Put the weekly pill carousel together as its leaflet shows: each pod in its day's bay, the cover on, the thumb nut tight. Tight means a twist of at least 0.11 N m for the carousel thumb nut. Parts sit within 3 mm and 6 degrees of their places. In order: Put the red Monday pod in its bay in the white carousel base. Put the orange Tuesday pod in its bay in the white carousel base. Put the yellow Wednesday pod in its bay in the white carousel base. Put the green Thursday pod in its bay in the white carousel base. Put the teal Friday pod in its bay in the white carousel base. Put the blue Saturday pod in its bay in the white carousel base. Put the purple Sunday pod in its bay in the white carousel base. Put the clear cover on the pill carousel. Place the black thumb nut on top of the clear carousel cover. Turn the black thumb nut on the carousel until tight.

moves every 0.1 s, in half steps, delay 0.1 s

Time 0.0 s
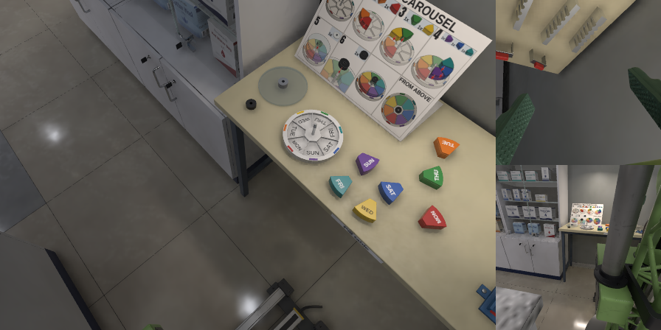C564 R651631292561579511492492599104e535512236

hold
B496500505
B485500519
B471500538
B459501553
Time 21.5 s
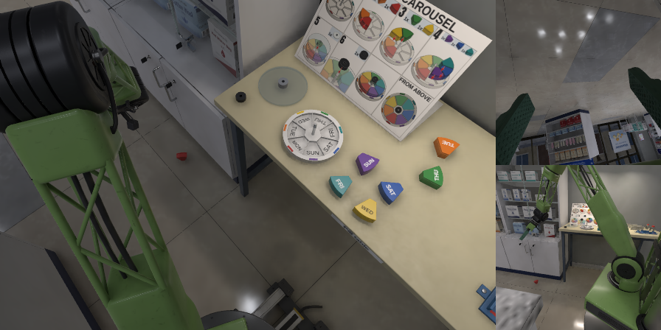C564 R381712397436575518469497405104e442571314

R492626556491484479500
R495626551493486479500
R499628551495488479500
R501626548495488481500
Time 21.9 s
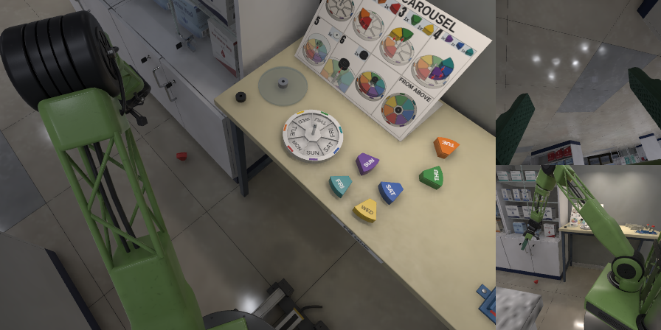C564 R380739408447585506479494402104e435591335

R503630548495488481500
R507630546497488478500
R509630545499488478500
R512630543499488480500
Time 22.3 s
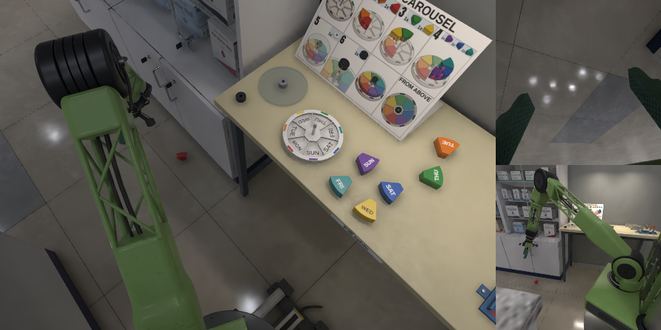C564 R381770420462593498488493401104e426618355

R514630540501488480500
R514628540501490480500
R512628541501490482500
R512628539504490483500
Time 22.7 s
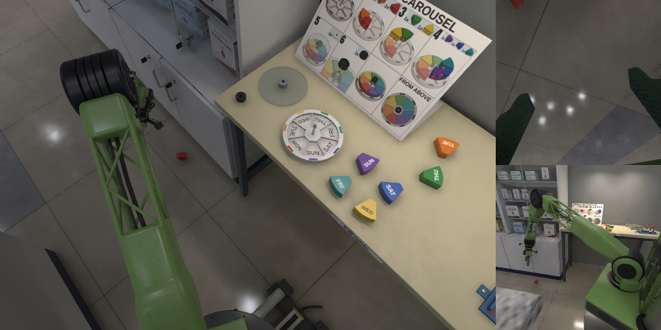C564 R383794427475597495495494400104e422636364

R512624539504490483500
R512622539504492483500
R512624539504492485468
R510622539506492487500
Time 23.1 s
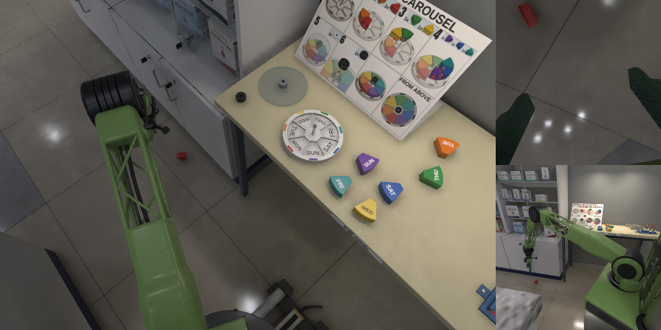C564 R386824437488599496502496400102e416668375

R510620537506492489500
R509616535504494489500
R512616537504494489500
R509616535505496491500
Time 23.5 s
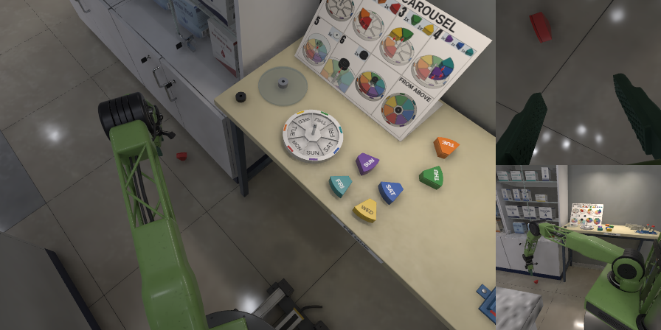C564 R388847444495600497507498400072e414688378

R509612535505496493500
R507608533
R505600532
R504578526502500500500
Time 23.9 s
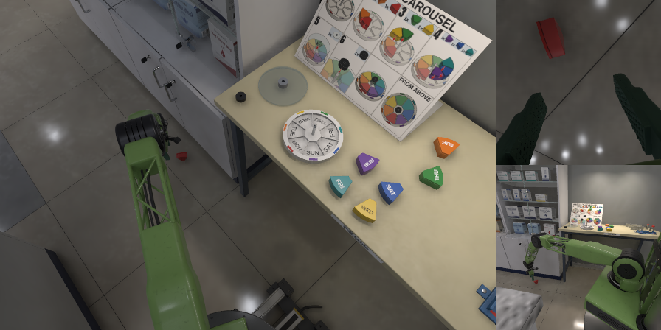C564 R390873451500600499509499400072e415723380

R502552516
R499524508
hold
R500498502
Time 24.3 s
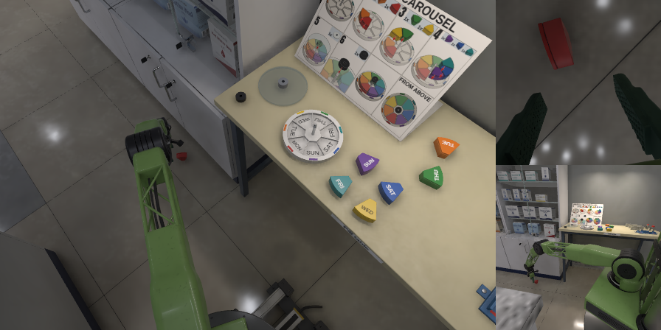C564 R390880454500600500509500400072e416732379

hold
R502502500
R512510500
R528520500
R539530502
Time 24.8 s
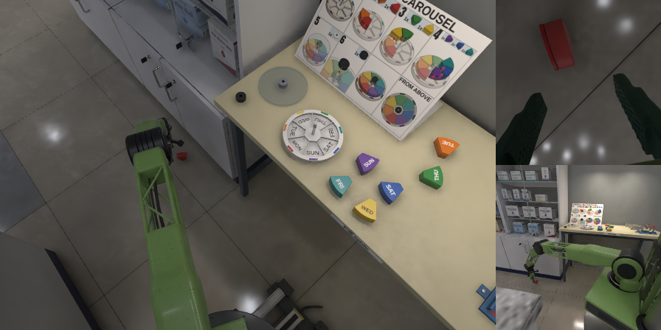C564 R391881454500600500509500400072e416733379

R541536504
R537542505
R527540502
R514530500
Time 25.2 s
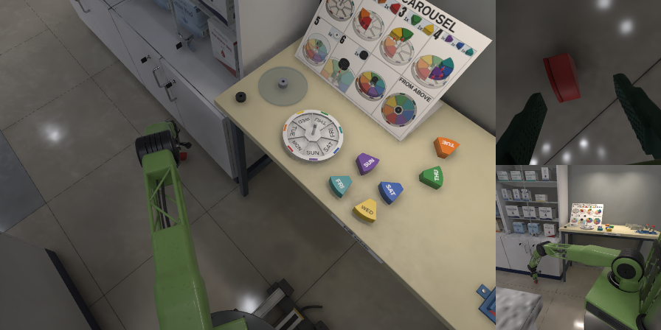C564 R400888454500600500509500400072e422739380

R506522497
R503512495
R501502492
R502494486
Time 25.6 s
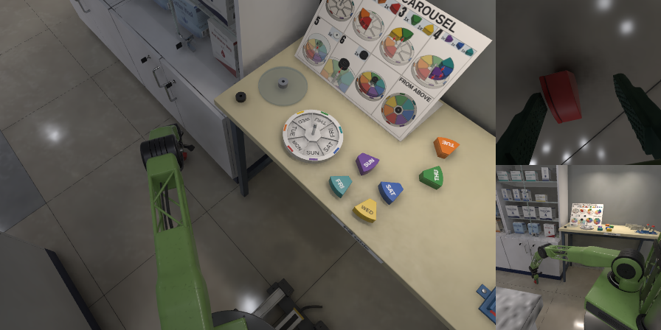C564 R402893454500600500509500400072e423744379

R501490482
R501490482
R501492480
R503494477
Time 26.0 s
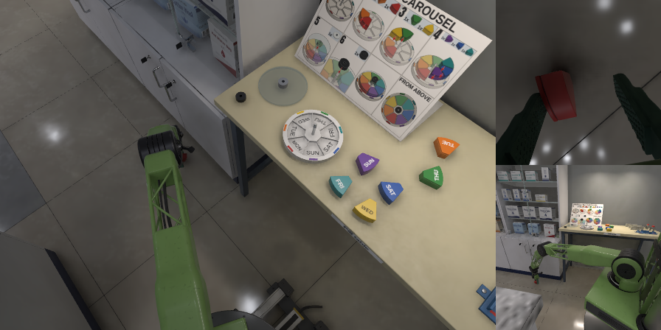C564 R402892450500600500509500400072e423737380

R501494480
R501498480
R502496484
R501492492
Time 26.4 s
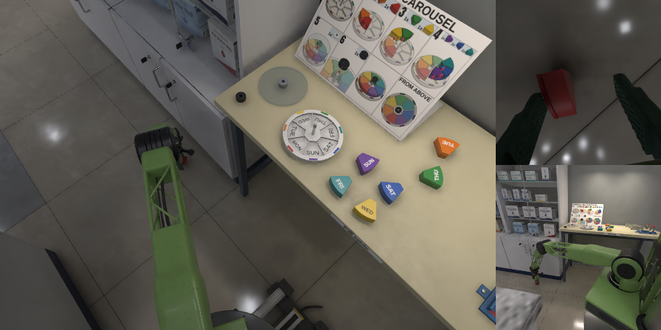C564 R402891446500600500509500400072e422734381

R500486502
R498484512
R499484520
R498490516
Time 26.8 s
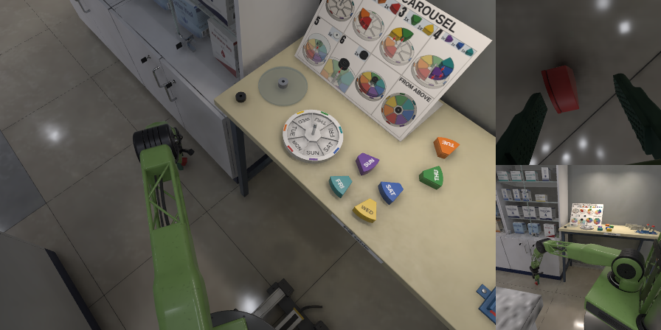C564 R402888447500600500509500400072e422731381

R500494512
R499498506
hold
hold
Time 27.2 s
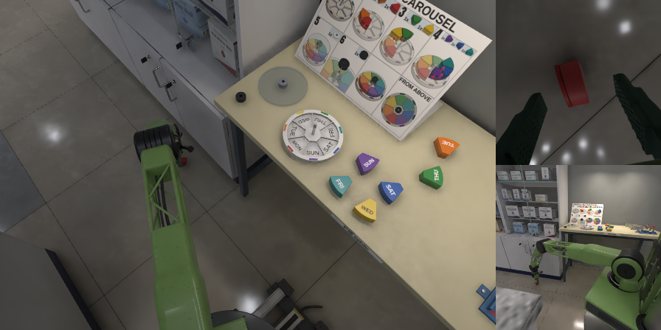C564 R402887449500600500509500400072e422732381

R499512506500498500478
R498526510
R499538508
R499534506
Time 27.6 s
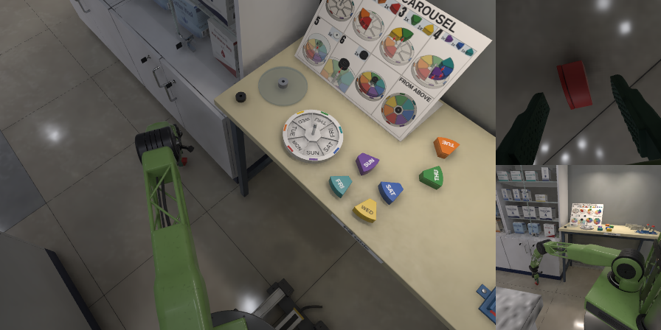C564 R402889450500600500510500401060e422736381

R500528502
R500518500
R500510500
hold
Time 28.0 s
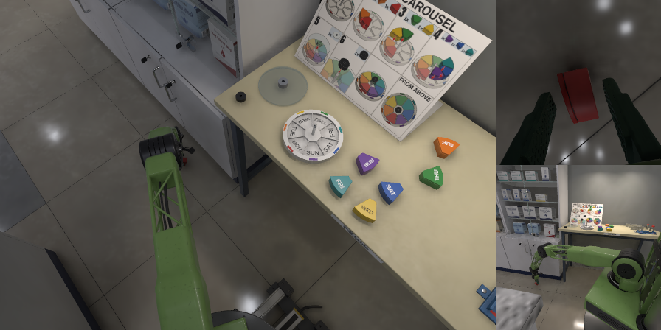C564 R402895451500600500510500401050e423743379

hold
R500500500500500500472
hold
hold
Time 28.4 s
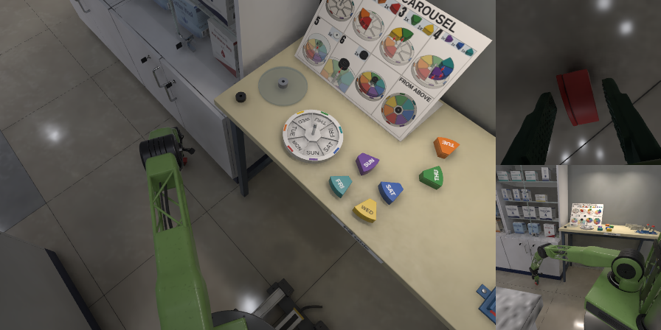C564 R402896451500600500510500401045e423744379

hold
hold
hold
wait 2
R500498500506498501500
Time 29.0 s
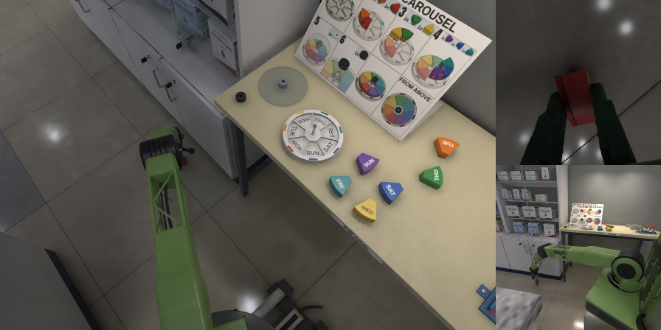C564 R402896451500600500510500401026e423744379

R500496498512494502500
R499492496517490504500
R501494496519490505500
R499494496523488505500
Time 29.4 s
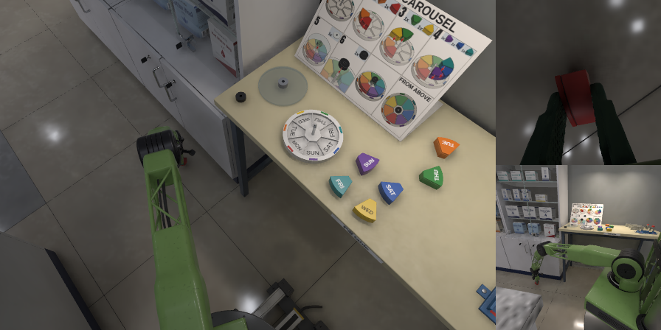C564 R402895450498600509515509402026e422738380

R501498494525486504500
R499500494527486506500
R501498496529488506500
R501498492533490507500
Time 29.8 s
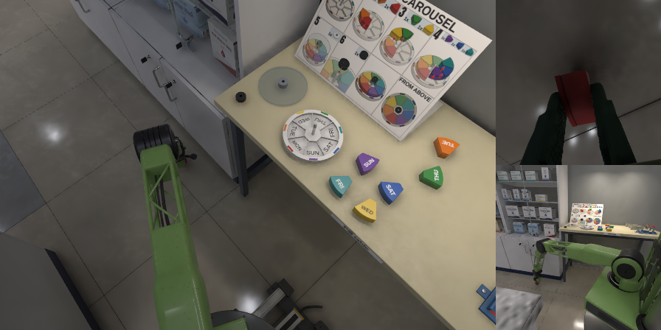C564 R402894449491595530524531408026e422730381

R501498492536494509500
R501500492536498509500
R503500493536500509500
R503502493534500509500
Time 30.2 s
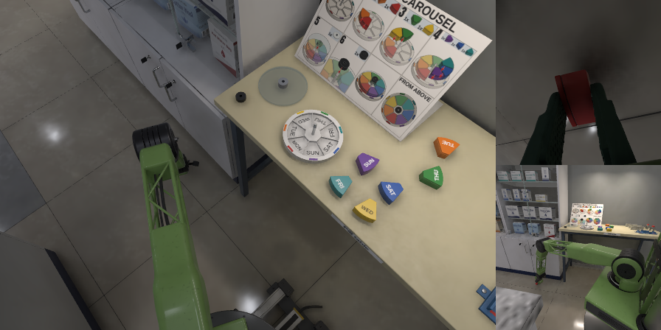C564 R402894447484583553524555420026e422730381

R501502494532500509500
R501502494527500508500
R501502496523500507516
R502502498515500504500
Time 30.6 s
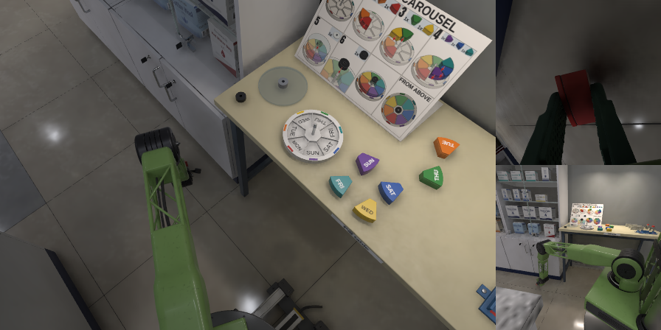C564 R402894446480570568520571433026e422736380

hold
hold
hold
R501498494
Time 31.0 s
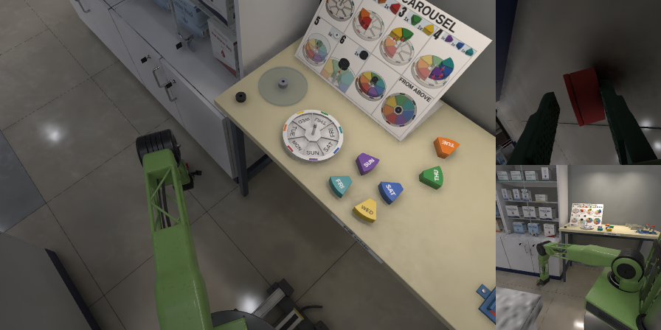C564 R403894446479568570520573435042e422738380

R502496490
R506492483
R507492477
R508490473
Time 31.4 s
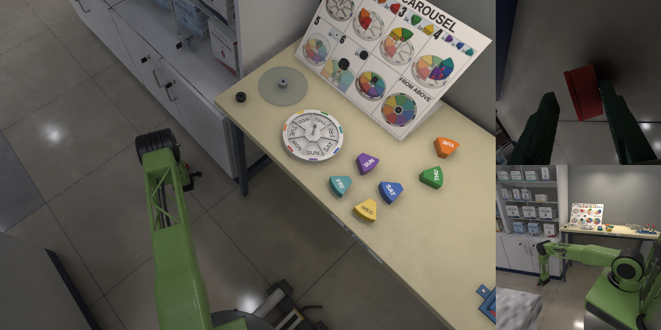C564 R403893443479568570520573435042e422736380

R508490471498500500500
R507482477488500498500
R506476483477500493500
R503476492470500490500
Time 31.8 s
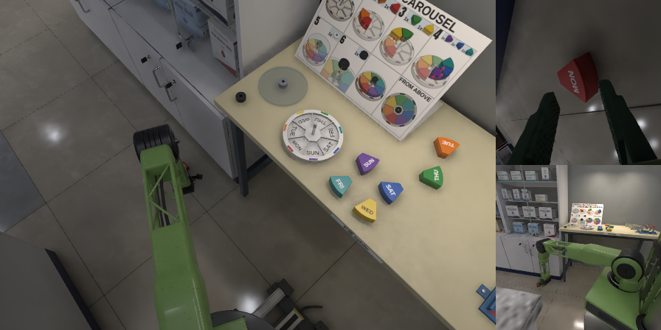C564 R405890438480572566521569431042e422731381

R501486496464500489524
R500488502462500489500
R499490506462500487500
R497496508460500488500
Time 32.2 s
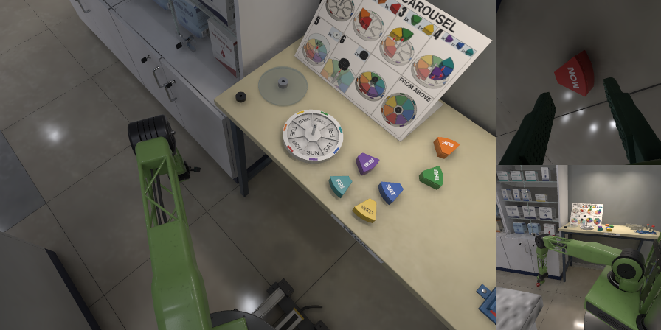C564 R405887437486588546525548416058e422720382

R496498511460500490500
R496498513466500491500
R496500511473500492500
R497502508477500493500
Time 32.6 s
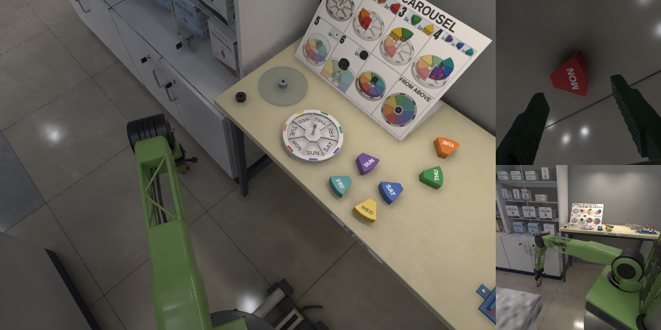C564 R405886439493597522528523407066e422718382

R498502510479500493500
R498502510481500495500
R497502508483500494500
R499500506485500496500
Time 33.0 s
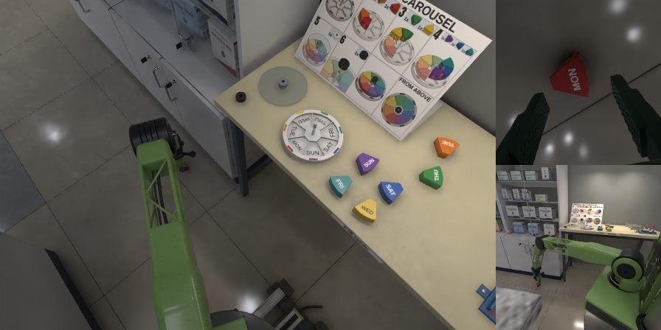C564 R404887441498600507529507404066e422723382

R499502504490500498500
R500502502494500499500
R498500502
hold
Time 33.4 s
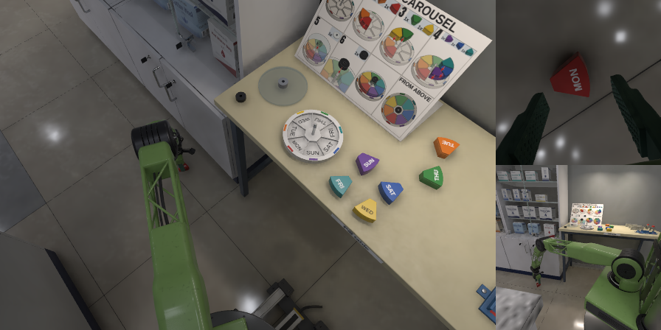C564 R404887442500600500529500404066e422727382

hold
R499512506
R498526512
R498540512
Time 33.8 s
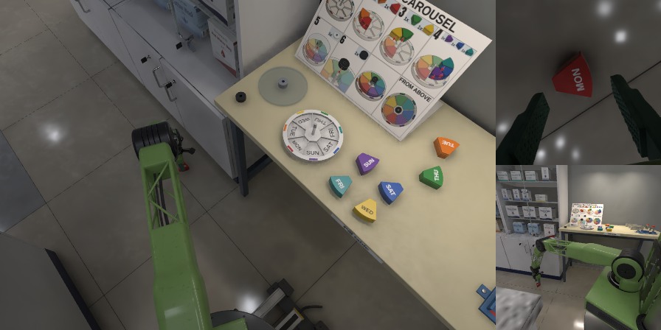C564 R403888443500600500529500404066e422728381

R497544508502502498500
R499544504
R498536502
R500522502
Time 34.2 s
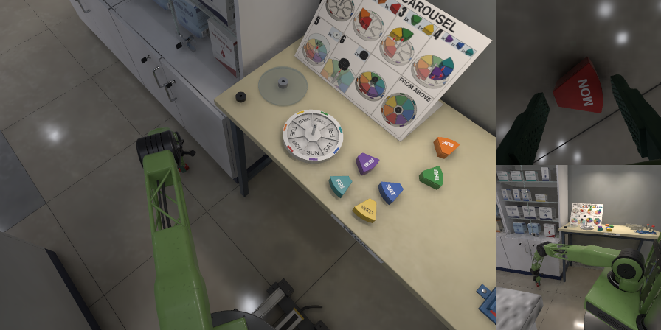C564 R403898445501600500528500404066e422741380

R500512500500500502475
R500504500
R500502500
hold
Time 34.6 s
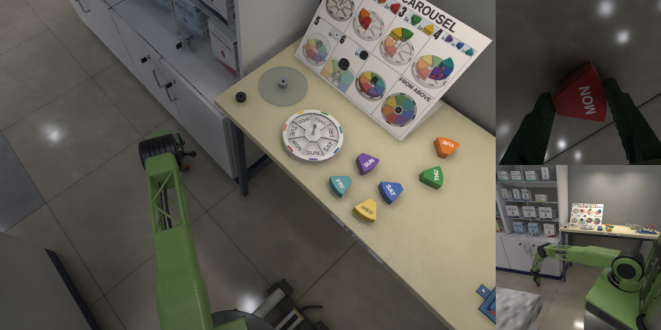C564 R403900445500600500528500404048e423743379

hold
hold
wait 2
R498478500
R496454499
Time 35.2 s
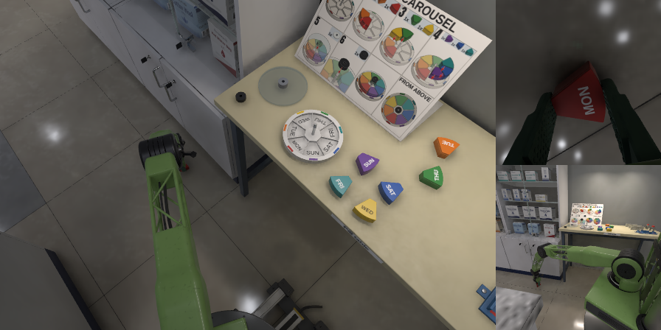C564 R403899445500600500528500404047e422741380

R494420501
R493402497
R492384497500502498500
R493380495498504498500
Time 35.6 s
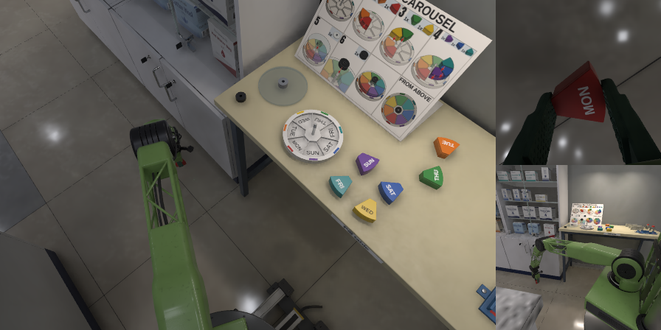C564 R402882445500600501528501404047e421726381

R495378495498504500500
R495376495498506500500
R497376492498506500500
R499374490498506500500
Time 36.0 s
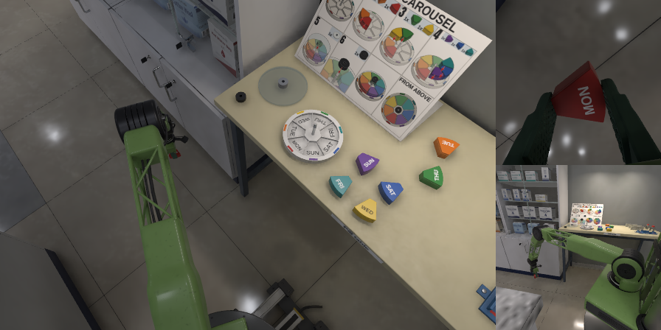C564 R400856443500600501524501403047e420700381

R500372486500506500500
R501372482500508498500
R503372479498508498500
R505374477498508500500
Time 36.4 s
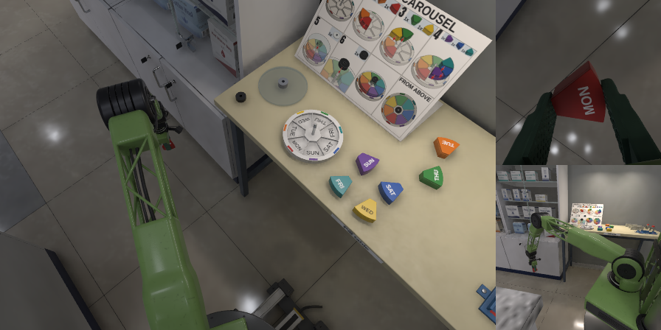C564 R400829440500600501519501402047e420673377

R506374473498508500500
R505372469498510500500
R507374465498510498500
R510374460500510498500
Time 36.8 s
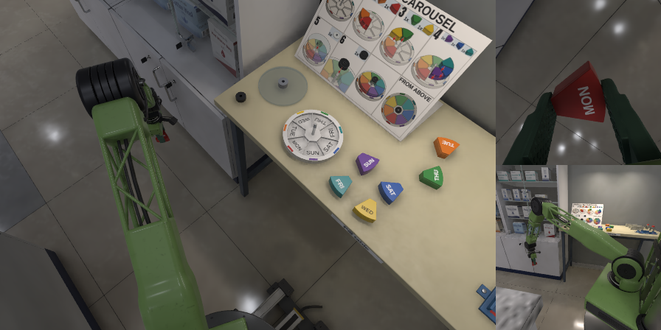C564 R402802434500600501513501401047e422648370

R511378454500508500500
R513378452498508500500
R514380447498510500500
R516382443498510500500
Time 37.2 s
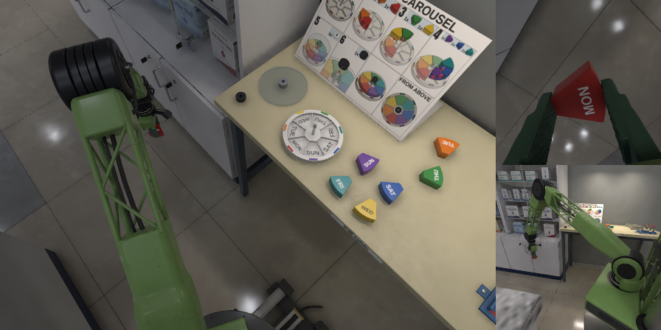C564 R404776424500600501506501400047e425623358

R517384437498510500500
R519388435498510498500
R520390428498510498500
R521394426498508500500
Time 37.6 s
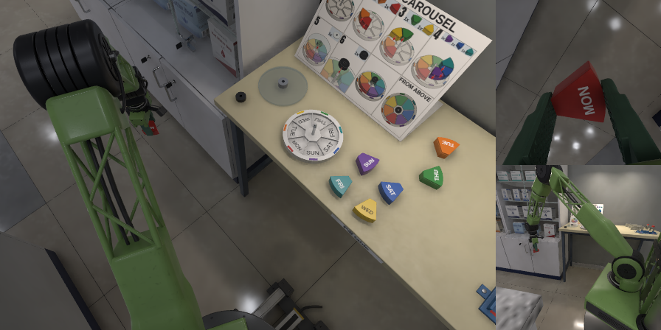C564 R408751410500600501499501400047e430601343

R523396422500508500500
R522400420500510500500
R522410420498510498500
R521422426498508498500
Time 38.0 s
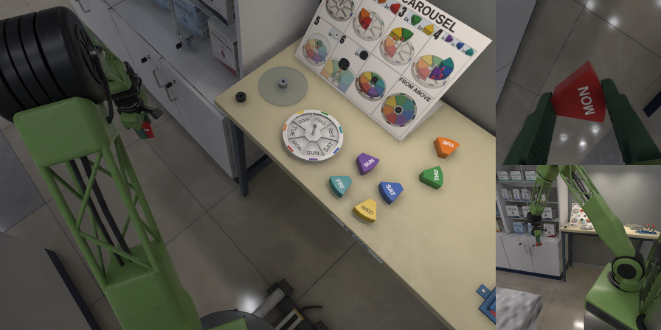C564 R413730394500600501492501400047e435580324

R516444441498506500500
R512462460
R506484483
R501494494
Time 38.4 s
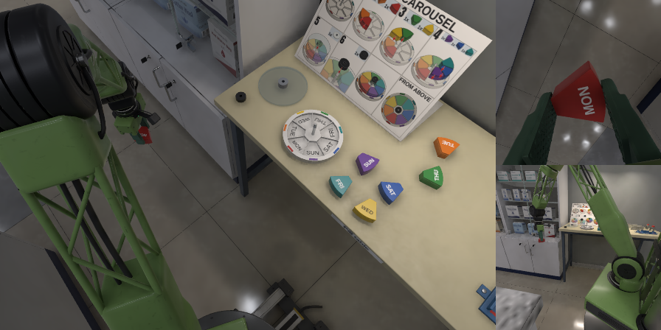C564 R416719383500600501489501401047e440569310

hold
hold
hold
R500494500
R500484500e500484500
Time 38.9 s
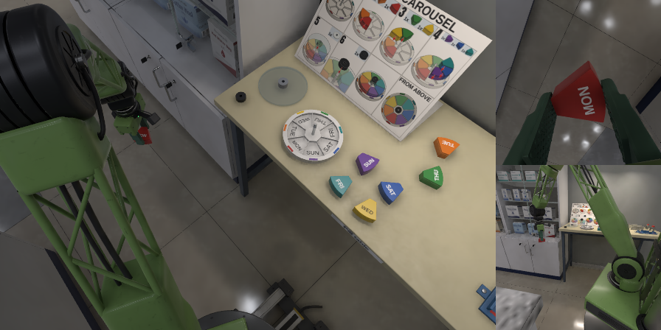C564 R416719382500600500489500401047e440568309

R500472500e498470502
R500462500e498460502
R500456500e500456498
R500446500e501452494
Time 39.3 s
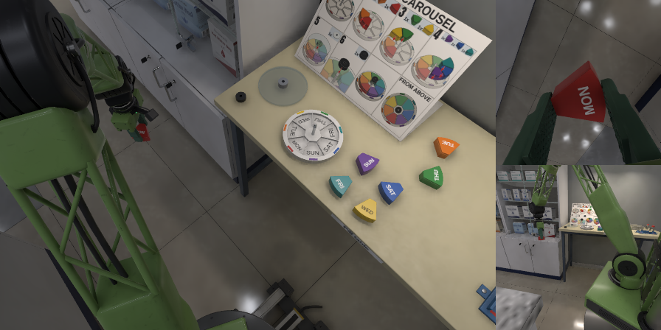C564 R416713382500600500489500401047e440563310

R500448500e501452494
R500454500e500456498
R500458500e500458500
R500458500e500458500
